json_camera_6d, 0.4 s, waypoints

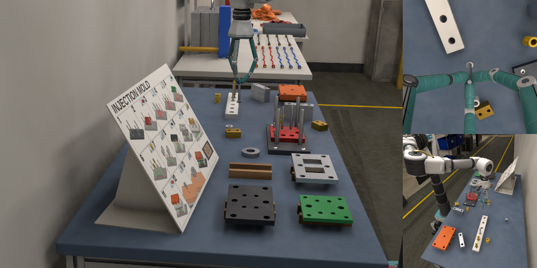R 129 -181 1694, -1 94 33, 58 27 -77, 3, tips 0 -9 199, 7 4 199, -7 3 199. Base. Camera 532, 1 -94 -33
{"arm": {"position": [0.129, -0.181, 1.694], "rotation": [0.815, -0.186, 0.549, 0.579, 0.273, -0.768], "gripper": 0.003, "thumb": [0.000, -0.009, 0.199], "index": [0.007, 0.004, 0.199], "middle": [-0.007, 0.003, 0.199]}, "base": [0.000, 0.000, 0.000]}

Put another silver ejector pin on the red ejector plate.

{"arm": {"position": [0.213, -0.138, 1.538], "rotation": [0.820, -0.184, 0.542, 0.572, 0.273, -0.773], "gripper": 0.000, "thumb": [0.000, 0.000, 0.196], "index": [-0.003, -0.002, 0.194], "middle": [0.004, -0.003, 0.194]}, "base": [0.000, 0.000, 0.000]}
